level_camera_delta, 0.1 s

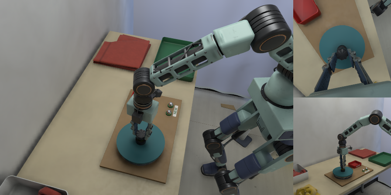R 17 780 505, 0 100 0, 90 0 -43, 40. Base. Camera 900, 4 75 66, 100 -5 0

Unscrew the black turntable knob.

R500499500499445500488 B500500500
